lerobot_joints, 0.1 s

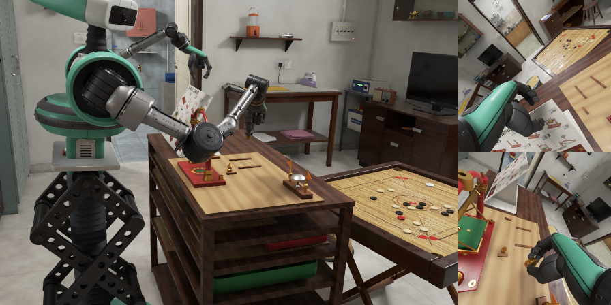R joints 59 14 -39 82 61 -83 -18, 548 15 194, -4 5 -100, 46 89 3, 9, tips 15 35 124, 24 59 125, 6 59 125, -10 43 56, -22 42 51. L joints 54 84 -22 110 80 -80 23, 474 399 356, 8 -1 -100, -100 0 -8, 36, tips 15 -21 124, 24 -73 126, 7 -72 125, -10 -40 66, -21 -39 60. Torso joints 302. Base. Camera -61 -1365 563, 35 89 -29, 94 -35 3
{"right_j1.pos": 59.3, "right_j2.pos": 13.8, "right_j3.pos": -38.9, "right_j4.pos": 82.1, "right_j5.pos": 61.3, "right_j6.pos": -83.0, "right_j7.pos": -17.9, "right_grip.pos": 10, "right_thumb_x.pos": 15.1, "right_thumb_y.pos": 34.5, "right_thumb_z.pos": 124.0, "right_index_x.pos": 24.0, "right_index_y.pos": 59.0, "right_index_z.pos": 125.3, "right_middle_x.pos": 6.1, "right_middle_y.pos": 58.8, "right_middle_z.pos": 125.0, "right_ring_x.pos": -10.0, "right_ring_y.pos": 43.1, "right_ring_z.pos": 55.8, "right_little_x.pos": -21.8, "right_little_y.pos": 41.5, "right_little_z.pos": 50.9, "left_j1.pos": 54.2, "left_j2.pos": 83.5, "left_j3.pos": -22.1, "left_j4.pos": 109.7, "left_j5.pos": 79.6, "left_j6.pos": -79.8, "left_j7.pos": 22.6, "left_grip.pos": 38, "left_thumb_x.pos": 14.9, "left_thumb_y.pos": -21.3, "left_thumb_z.pos": 124.2, "left_index_x.pos": 24.0, "left_index_y.pos": -72.7, "left_index_z.pos": 125.6, "left_middle_x.pos": 6.6, "left_middle_y.pos": -72.3, "left_middle_z.pos": 125.3, "left_ring_x.pos": -9.8, "left_ring_y.pos": -39.9, "left_ring_z.pos": 65.9, "left_little_x.pos": -21.4, "left_little_y.pos": -38.8, "left_little_z.pos": 59.6, "t1.pos": 301.8, "forward.pos": 0.0, "left.pos": 0.0, "turn_left.pos": 0.0}

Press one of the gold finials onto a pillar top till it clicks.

{"right_j1.pos": 57.9, "right_j2.pos": 17.4, "right_j3.pos": -38.7, "right_j4.pos": 95.4, "right_j5.pos": 56.1, "right_j6.pos": -87.1, "right_j7.pos": -2.3, "right_grip.pos": 0, "right_thumb_x.pos": 16.2, "right_thumb_y.pos": 49.5, "right_thumb_z.pos": 118.9, "right_index_x.pos": 21.8, "right_index_y.pos": 50.7, "right_index_z.pos": 122.2, "right_middle_x.pos": 5.5, "right_middle_y.pos": 52.6, "right_middle_z.pos": 122.4, "right_ring_x.pos": -10.2, "right_ring_y.pos": 43.4, "right_ring_z.pos": 55.6, "right_little_x.pos": -21.4, "right_little_y.pos": 41.5, "right_little_z.pos": 50.8, "left_j1.pos": 54.0, "left_j2.pos": 83.6, "left_j3.pos": -22.2, "left_j4.pos": 109.7, "left_j5.pos": 79.6, "left_j6.pos": -79.6, "left_j7.pos": 22.6, "left_grip.pos": 37, "left_thumb_x.pos": 14.9, "left_thumb_y.pos": -20.8, "left_thumb_z.pos": 124.2, "left_index_x.pos": 24.0, "left_index_y.pos": -72.7, "left_index_z.pos": 125.6, "left_middle_x.pos": 6.4, "left_middle_y.pos": -71.8, "left_middle_z.pos": 125.3, "left_ring_x.pos": -9.9, "left_ring_y.pos": -39.8, "left_ring_z.pos": 65.9, "left_little_x.pos": -20.6, "left_little_y.pos": -38.6, "left_little_z.pos": 58.8, "t1.pos": 302.2, "forward.pos": 0.1, "left.pos": -0.2, "turn_left.pos": 0.0}
